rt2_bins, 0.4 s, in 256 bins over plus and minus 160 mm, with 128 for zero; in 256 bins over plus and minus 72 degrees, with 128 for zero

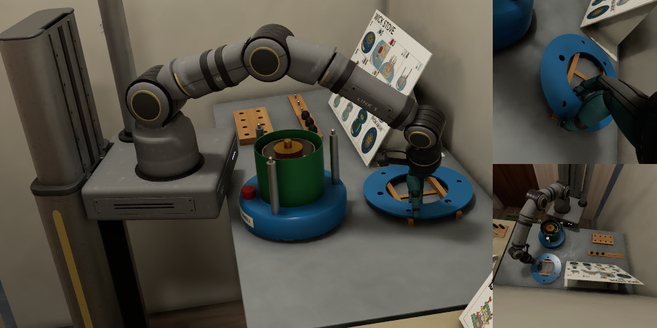R 572 -24 22, -2 -27 -96, 10 96 -27, 42, tips 13 10 104, 20 65 105, 6 64 106. Base. Camera 448 -1147 734, -17 87 -46, 99 14 -10

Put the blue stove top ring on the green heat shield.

0 128 128 128 128 128 128 135 128 130 128 128 129 128 128 124 128 128 128 128
